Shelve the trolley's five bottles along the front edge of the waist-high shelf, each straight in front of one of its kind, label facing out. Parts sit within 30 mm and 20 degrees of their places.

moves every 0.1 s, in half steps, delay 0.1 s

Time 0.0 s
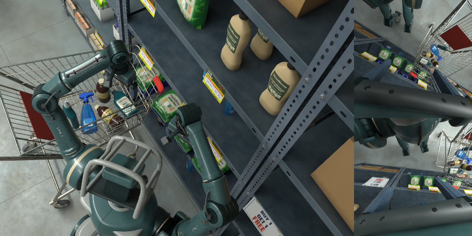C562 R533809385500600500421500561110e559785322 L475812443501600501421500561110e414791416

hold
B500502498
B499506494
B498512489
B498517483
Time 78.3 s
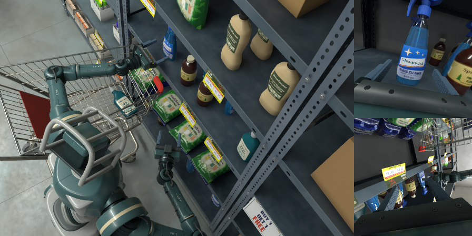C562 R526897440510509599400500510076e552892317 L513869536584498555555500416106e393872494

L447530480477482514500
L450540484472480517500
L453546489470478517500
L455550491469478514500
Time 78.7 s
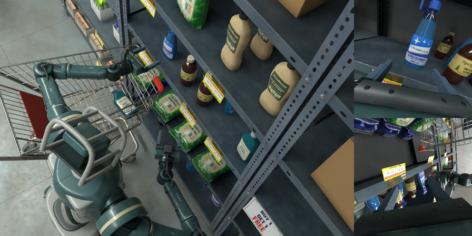C562 R526897440510509599400500510076e552892317 L502874531576515563564492424103e384864491

L458552494467478512500
L460554497468478510500
L464554497468480508500
L466556498468480508500
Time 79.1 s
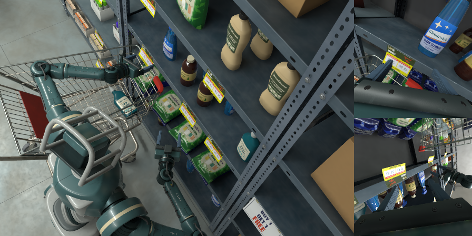C562 R526897440510509599400500510076e552892317 L493886530563537568576482438103e382861491

L465556500466480508500
L467554502466480506500
L467554502466480506500
L467554502466480506500
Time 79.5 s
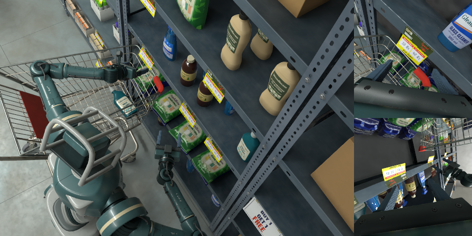C562 R526897440510509599400500510076e552892317 L486898530552557564585473455103e382861490

L469554502466480506500
L471554503466480506500
L473554503467480504500
L471554505467480504500
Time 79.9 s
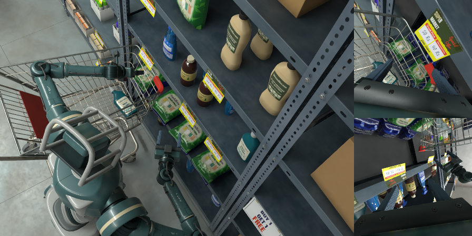C562 R526897440510509599400500510076e552892317 L479910531540574554592468475103e382862491

L471552505467480504500
L473552503467480504500
L475554503467480504500
L475552505467482504500
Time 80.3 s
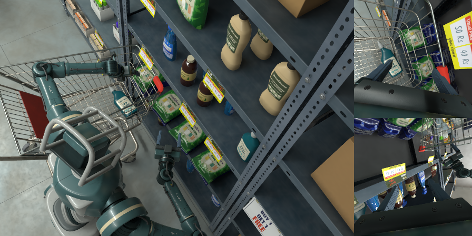C562 R526897440510509599400500510076e552892317 L473921532531587539595468498103e384864491

L475552505467480504500
L475554505467480504500
L477556506468480506500
L477554506468478506500
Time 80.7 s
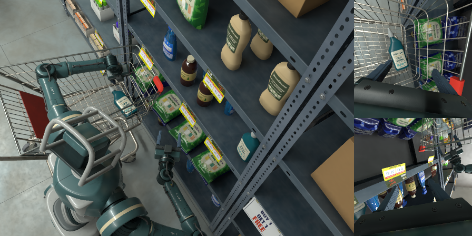C562 R526897440510509599400500510076e552892317 L468933533524595519594473519103e386868492

L478554506469476504500
L480558506471476505500
L483560505473476505500
L485562503473476505500
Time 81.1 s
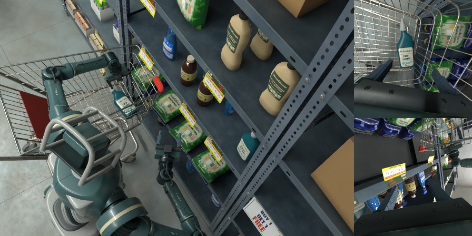C562 R526897440510509599400500510076e552892317 L463946534518598500590483540103e392875493

L489560502477476504500
L494556501481478505500
L496550497485482503500
L500538498491488502500
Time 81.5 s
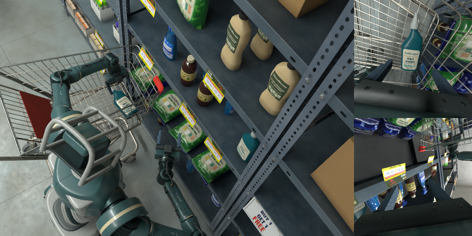C562 R526897440510509599400500510076e552892317 L461959534516597484582496557103e399883493

L500526498495492503500
L500512500498496502500
L500504500
hold
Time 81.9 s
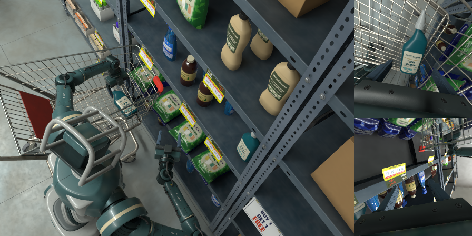C562 R526897440510509599400500510076e552892317 L461965533516597480578500562103e403887492

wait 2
L500500502
L500502502
L502502502
hold
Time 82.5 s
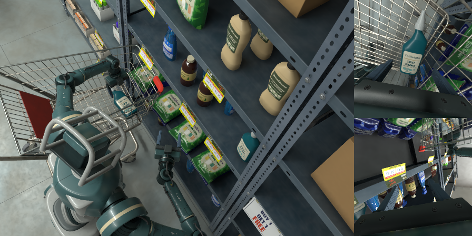C562 R526897440510509599400500510076e552892317 L461965533516597480578500562103e403887492

hold
hold
L501514496
L503532493
L506556489500498500500
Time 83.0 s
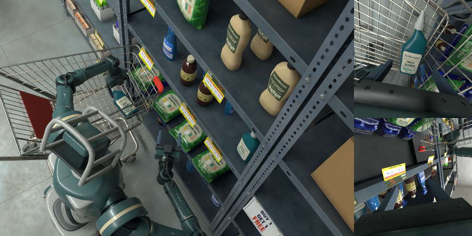C562 R526897440510509599400500510076e552892317 L461966533516597480578500562103e404888492

L509570485
L511574484e532530490
L510570488
L510556492
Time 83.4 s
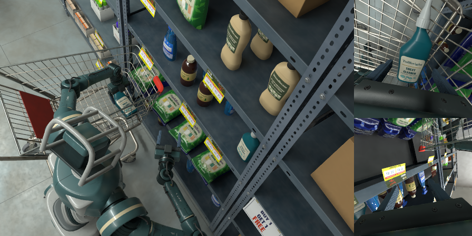C562 R526897440510509599400500510076e552892317 L463980530516597480578500563103e409894490

L508546491
L505530495
L503520496502500500468
L502510500
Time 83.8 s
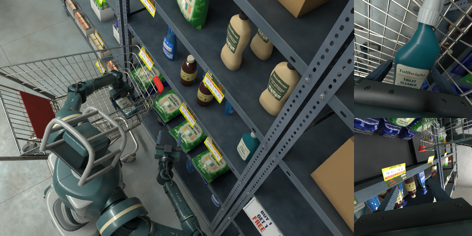C562 R526897440510509599400500510076e552892317 L464990528516597479578501563103e416899487

L500506498500500500500
hold
hold
hold
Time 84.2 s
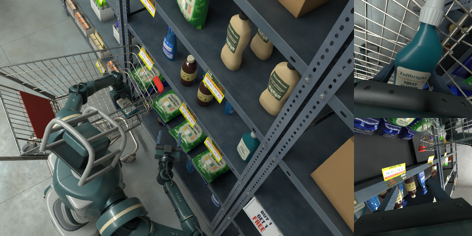C562 R526897440510509599400500510076e552892317 L464992528516597480578500563084e417900487

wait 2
L502486500
L502466498
L502436500502504498500
L502412502503506494500
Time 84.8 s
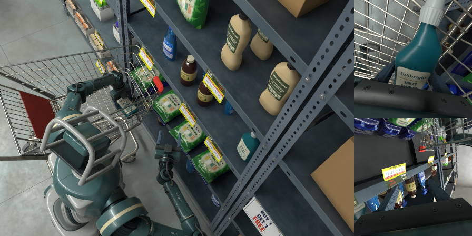C562 R526897440510509599400500510076e552892317 L465989528516597480578500563083e414899488

L505396507507510493500
L509390508510514492500
L516386511512518488500
L522388512512520488500
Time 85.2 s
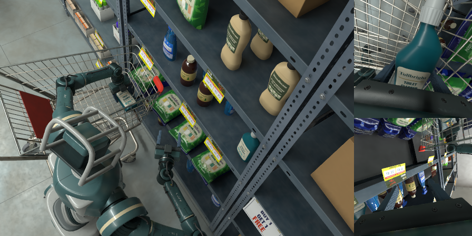C562 R526897440510509599400500510076e552892317 L466969529519597485582493557083e402888491

L528388511515520486500
L533392508517520487500e480456508
L538390505519522485500e482458507
L543394498521524484500e487466506
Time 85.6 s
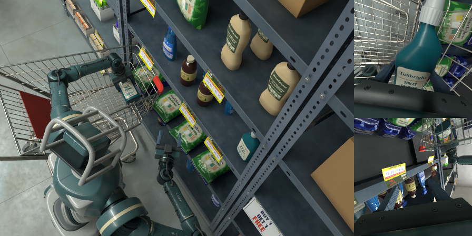C562 R526897440510509599400500510076e552892317 L471945532526596493588479542083e396879493

L549398491523526484500e491472504
L554402484524526482500
L555408476524524482500
L557414468525522484500
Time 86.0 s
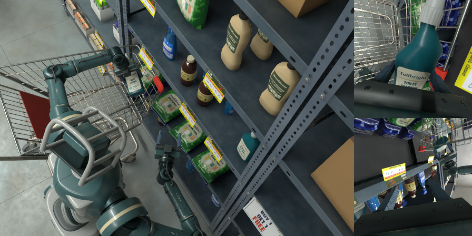C562 R526897440510509599400500510076e552892317 L482924530537593504591463520083e393872494

L561418459525522484500
L560422452525522484500
L561428446527520485500
L562432440529520485500
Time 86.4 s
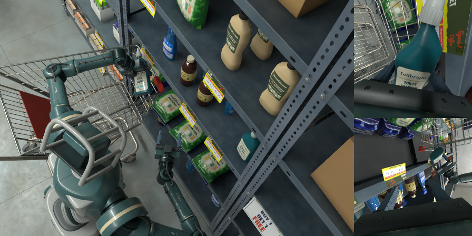C562 R526897440510509599400500510076e552892317 L494906522548586514587451498083e395871495

L563434435529520485500
L564438433531520487500
L562442428531518487500
L563446424530516489500
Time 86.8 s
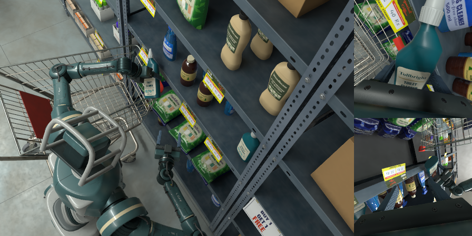C562 R526897440510509599400500510076e552892317 L507892509560576525580446474083e402873496

L562448418532516490500
L562450418532516490500
L561454416532516492500
L561456416532514494500
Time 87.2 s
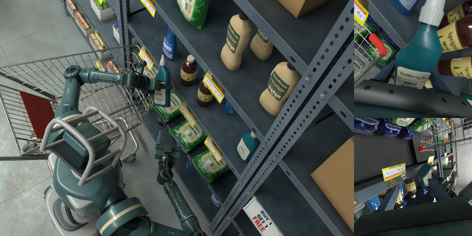C562 R526897440510509599400500510076e552892317 L520882492568564535572449453083e418877497

L559458413534514494500
L559460413534512494500
L559462413536512495500
L559464411535512496500
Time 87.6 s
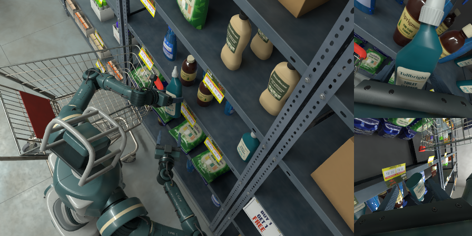C562 R526897440510509599400500510076e552892317 L533873473574551543565460435083e440877495

L557466411535512498500
L555468413535510498500
L557468413537510499500
L557470415536510501500
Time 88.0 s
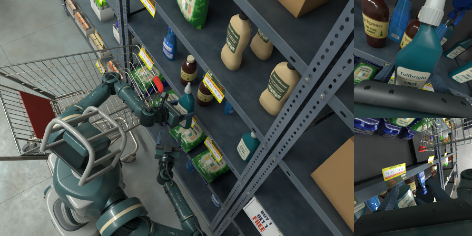C562 R526897440510509599400500510076e552892317 L545866454579538549559478422083e461872486

L554474419532508502500
L551478426524506501500
L548482440514504499500
L541486455
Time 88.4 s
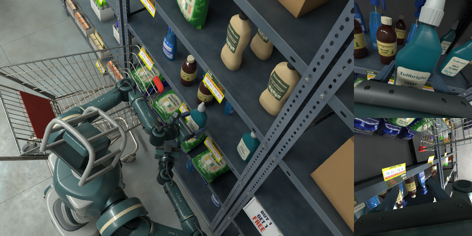C562 R526897440510509599400500510076e552892317 L557861436581527552555498416083e478864473

L533492474
L525494486
L513496494
L502496498
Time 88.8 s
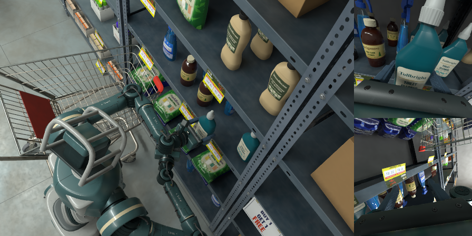C562 R526897440510509599400500510076e552892317 L564859429581526552554500416083e483862465

hold
hold
L511498508
L527500519
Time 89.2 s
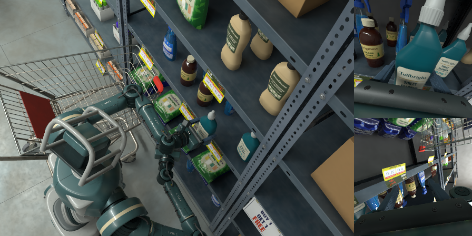C562 R526897440510509599400500510076e552892317 L565859429581526552554500416083e484862465

L545502533500500498500
L557504543
L563504544498500498500
L563502542
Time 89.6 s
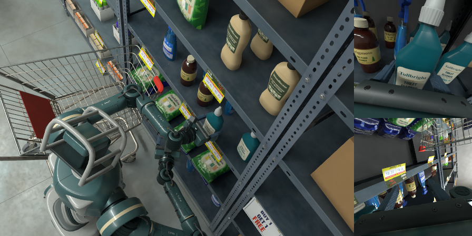C562 R526897440510509599400500510076e552892317 L574860435582525552554499416083e483862466

L554502537
L545506531
L531514520
L519522510
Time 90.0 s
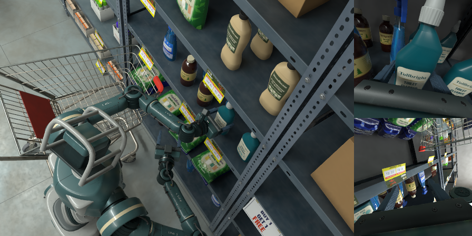C562 R526897440510509599400500510076e552892317 L586862444581526552554499416083e485862464

L507522503
L502518500
L500508500
hold
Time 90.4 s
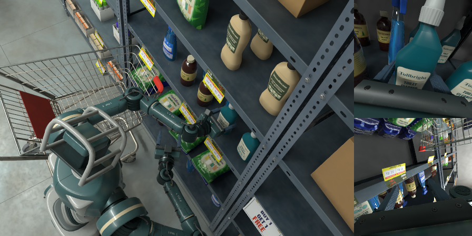C562 R526897440510509599400500510076e552892317 L589866445582525552554498416083e485864463

hold
L502510500500500502523
hold
hold
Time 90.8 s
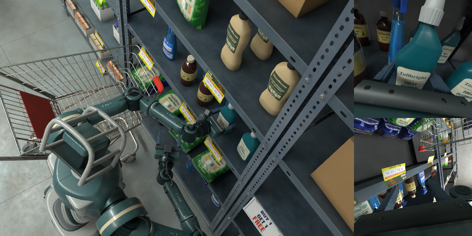C562 R526897440510509599400500510076e552892317 L589866445582525552554498416088e485865463

hold
hold
hold
L498498498
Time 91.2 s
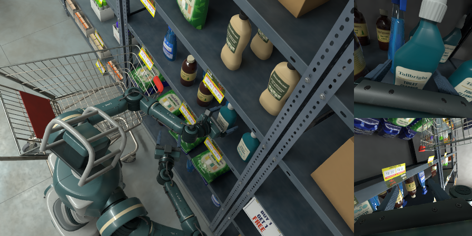C562 R526897440510509599400500510076e552892317 L589867445582525552554499416106e485865463

L485496491
L471490480
L449484468
L431478454e491490515
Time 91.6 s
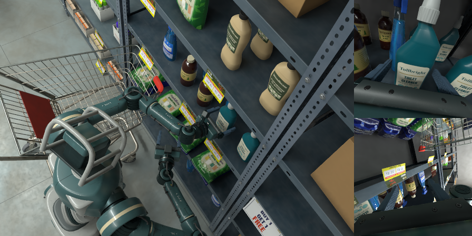C562 R526897440510509599400500510076e552892317 L584865442582525552554498416106e484865464

L422472449e494484511
L422466449502500500500
L431466454
L446470463
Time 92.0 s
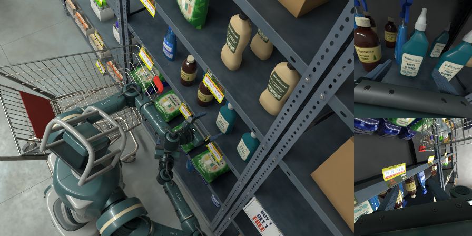C562 R526897440510509599400500510076e552892317 L568859432582525552553499415106e483862466

L462476475
L475484483
L487494492
L496498497
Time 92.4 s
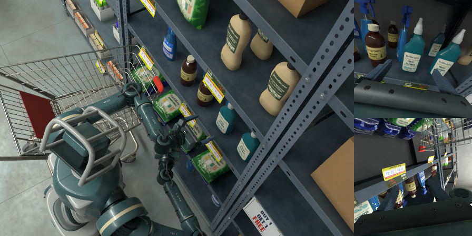C562 R526897440510509599400500510076e552892317 L560855427582525552554498416106e483860466

hold
hold
hold
hold
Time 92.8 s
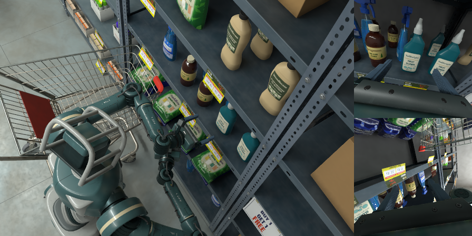C562 R526897440510509599400500510076e552892317 L560855427582525552554498416106e484860466

hold
hold
hold
hold
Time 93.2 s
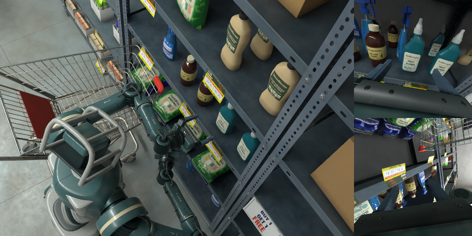C562 R526897440510509599400500510076e552892317 L560855427582525552554498416106e484860465

done
